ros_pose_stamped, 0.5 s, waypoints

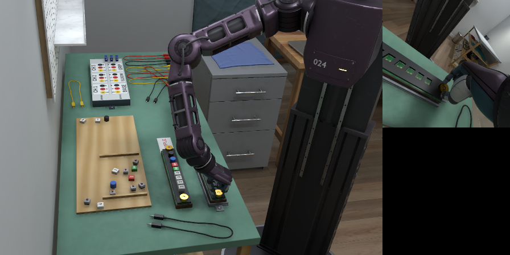R 323 -184 43, 0 0 -100, -62 79 0, 7, tips 6 26 103, 15 53 105, 6 38 53, -9 36 47, -18 35 43. Base. Camera 1223 225 896, -73 -42 -54, -54 84 7
pose: {position: {x: 0.3228, y: -0.1839, z: 0.0432}, orientation: {x: 0.327, y: -0.945, z: -0.002, w: 0.001}}
gripper: {position: 0.0072}
thumb: {thumb_x: 0.0057, thumb_y: 0.0260, thumb_z: 0.1034}
index: {index_x: 0.0146, index_y: 0.0533, index_z: 0.1048}
middle: {middle_x: 0.0056, middle_y: 0.0383, middle_z: 0.0526}
ring: {ring_x: -0.0085, ring_y: 0.0361, ring_z: 0.0471}
little: {little_x: -0.0182, little_y: 0.0351, little_z: 0.0425}
base: {forward: 0.0000, left: 0.0000, turn_left: 0.000}

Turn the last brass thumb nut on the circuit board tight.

pose: {position: {x: 0.3242, y: -0.1828, z: 0.0425}, orientation: {x: 0.253, y: -0.967, z: 0.001, w: 0.000}}
gripper: {position: 0.0000}
thumb: {thumb_x: 0.0257, thumb_y: 0.0630, thumb_z: 0.0824}
index: {index_x: 0.0196, index_y: 0.0218, index_z: 0.0870}
middle: {middle_x: 0.0056, middle_y: 0.0383, middle_z: 0.0525}
ring: {ring_x: -0.0088, ring_y: 0.0355, ring_z: 0.0469}
little: {little_x: -0.0176, little_y: 0.0342, little_z: 0.0433}
base: {forward: 0.0001, left: 0.0000, turn_left: 0.000}
